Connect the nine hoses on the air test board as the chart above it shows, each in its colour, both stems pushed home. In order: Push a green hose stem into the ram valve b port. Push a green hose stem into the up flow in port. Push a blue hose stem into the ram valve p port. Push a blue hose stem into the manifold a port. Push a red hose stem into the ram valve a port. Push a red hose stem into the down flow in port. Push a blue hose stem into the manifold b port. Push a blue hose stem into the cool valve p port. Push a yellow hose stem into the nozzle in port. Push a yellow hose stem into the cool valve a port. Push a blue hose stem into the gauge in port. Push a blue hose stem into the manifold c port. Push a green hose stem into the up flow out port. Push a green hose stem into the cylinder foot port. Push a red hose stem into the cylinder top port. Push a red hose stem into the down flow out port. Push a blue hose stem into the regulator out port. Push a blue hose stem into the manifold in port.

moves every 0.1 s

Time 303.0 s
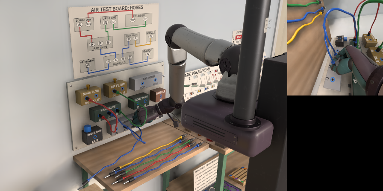C520 R493660583445569548426487434004t515533624i516560626m506544574r490540566l479539560e536544548

Rt503530487i505472486m500500497r500500497l500500497
Rt505536481i507466480m500500497l501500497
Rt505535482m500500497r500500497l501500497
Rt505536482i507466480m500500497r500500497
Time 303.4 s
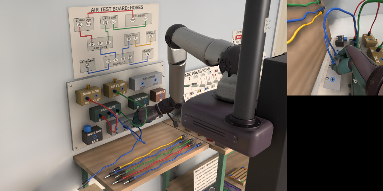C520 R492660583445569548426487434001t515535623i516558625m506544571r490540563l479539557e536544548

Rt505535482m500500497l500500498
Rm500500497r500500497l500500498
R500499501
R499498503m500500497r500501497l500501498
R498498506
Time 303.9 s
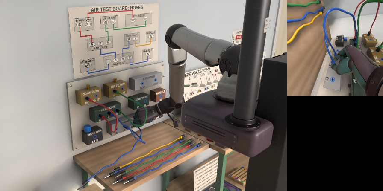C520 R492660583445569547426487434001t515535624i516558625m506544567r490540559l479540553e536544548

R496497509m500500497r500501498l500501498
R493498511
R491498513
R490498514m500501498r500501499l500501499
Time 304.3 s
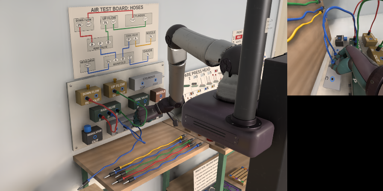C520 R492660584445569547426486434001t517535624i516558625m506544564r490541557l478541551e536544548

R489498515
R490499514
Rr499502499
hold
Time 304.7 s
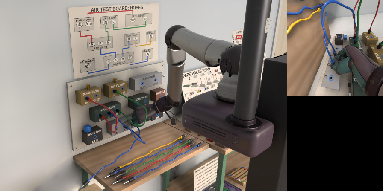C520 R490660587445569547426486434001t519536623i516558625m506545562r490542556l478542551e535545548

R496500507
hold
hold
R497500506t500532484i506468483
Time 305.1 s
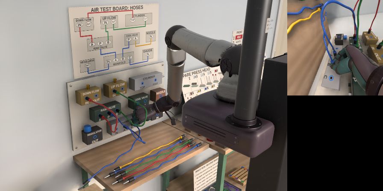C520 R490660587445569547426486434001t520536623i516558625m506545562r490543556l478542551e535545548

R498500505t500515494i503485494
R499500503t500499500i500501500
R501499501t500497500i499502500
R505495497t499496500i499503500
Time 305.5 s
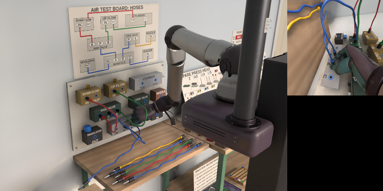C520 R489660588445569547426486434005t520534623i516562625m506545562r490543556l478542551e535545548

R511490490
R519483482500501500500
R524481474499503499500t500498500m500500501
R529485462497507497500t498498501i499501500m500500502r500499502l500499501
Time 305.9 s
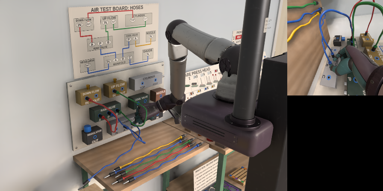C520 R494656584446569548425487435008t520531623i516563625m506545562r490543556l478542551e536540548

R532492450494512495500t497498501m500499507r500498506l501498505
R534499440492517493500t496499501i499501500m500497507r500498504l500499504
R534505434490520492500m500499507r500499506l501499506
R532508433488522491500m500501504r500499505
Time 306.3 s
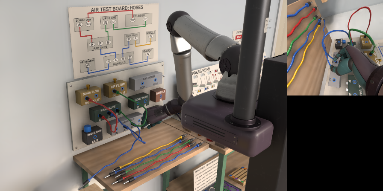C520 R506655565460577550414488451009t516529624i515564625m507543570r490541562l478540556e537531546

R529511433487522492500m500501504r500499505l501499504
R523512435487522492500r500500502l500500502
R517514435487522493500r500500501
R508514437486522494500
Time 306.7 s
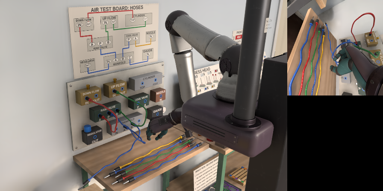C520 R513660545478586546404490474009t516529624i515564625m507543573r490540566l478539559e536531546

R499514439486523495500
R489513443486523496500
R481512446486523497500
R473511450485522498500
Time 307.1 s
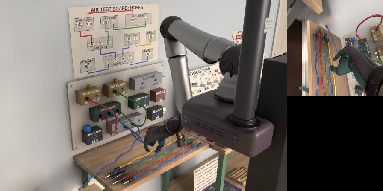C520 R510664528492593537400492499009t516529624i515564625m507543574r490540566l478539559e530536544

R466511453485522498500
R459510458485522499500
R454509463485523500500e479510487
R450508468485523502500e483512489
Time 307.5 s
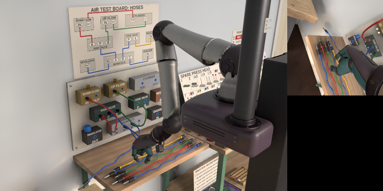C520 R498668514500597522403495524009t516529624i515564625m507543574r490540566l478539559e523540540

R447507473486523503500e485510491
R445506477486523504500
R444505481486523505500
R443504486486523506500
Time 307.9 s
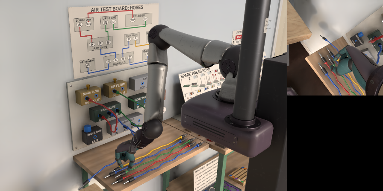C520 R481670507500600507412497548009t516529624i515564625m507543574r490540566l478539559e518543537

R442504490486522506500
R442504495487522507500
R441506499488522508500e492522494
R439512503490520508500e490527493
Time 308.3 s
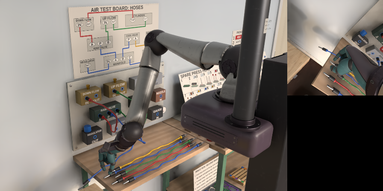C520 R465671504495600495424499565009t516529624i515564625m507543574r490540566l478539559e515548534

R438517507491517507500
R445519509494511505500
R456519509
R473513506
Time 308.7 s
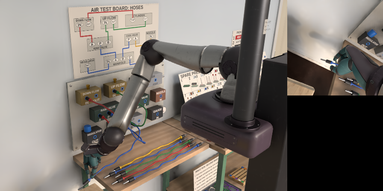C520 R446678506488599489435501576009t516529624i515564625m507543574r490540566l478539559e511556530

hold
hold
hold
hold
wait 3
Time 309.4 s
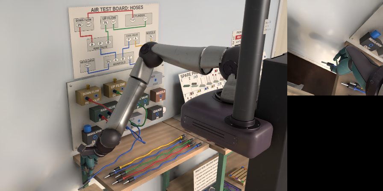C520 R443679507487599489435500576009t516529624i515564625m507543574r490540566l478539559e510558529

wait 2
R501504501501502499500i500499500
R501510501501503499500
R501516501501503499500
R501519500501503499500
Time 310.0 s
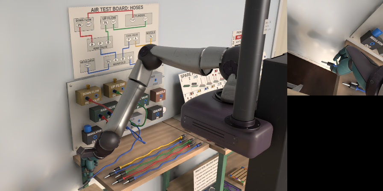C520 R443682507488599490437500577009t516529624i515564625m507543574r490540566l478539559e509560528

R502518500501502499500
R502514500
hold
hold
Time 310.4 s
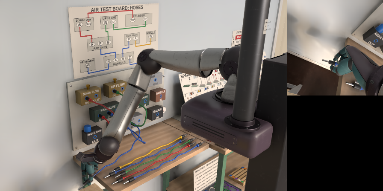C520 R443687507489599491438500578009t516529624i515564625m507543574r490540566l478539559e508564526

R501501500
hold
hold
hold
Rt499505500i500495500
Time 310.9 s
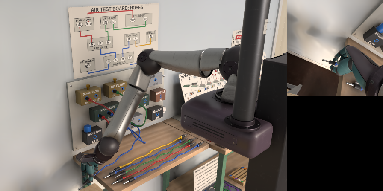C520 R443687507489599491438500578009t516530624i515563625m507543574r490540566l478539559e508565526

hold
Rt500505500i501495500
Rt500501500i500499500
Rt501508497i501492497r500500499
